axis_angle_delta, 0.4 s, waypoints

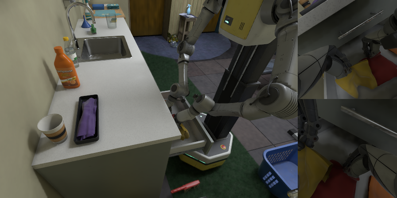R 475 71 670, -11 24 -97, 99 6 -10, 0, tips 18 45 133, 24 60 136, 6 59 135, -11 54 132. L 438 185 747, -11 -14 -98, -99 7 10, 0, tips 18 -47 132, 24 -62 135, 7 -61 134, -12 -57 131. Base. Camera 822 730 1505, -23 -72 -66, -96 28 3

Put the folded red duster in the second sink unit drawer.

right position: 0.0 0.0 0.0; thumb: 0.1 1.6 -0.7; index: -0.2 -1.2 -0.5; middle: 0.0 -0.5 -0.3
left position: 5.7 0.0 -4.2; rotation: -0.43 -0.85 0.30 12.1; thumb: 0.1 -1.4 -0.6; index: -0.2 1.0 -0.4; middle: 0.0 0.4 -0.2; ring: 0.0 0.0 0.0
base: 0.0 0.0 0.0
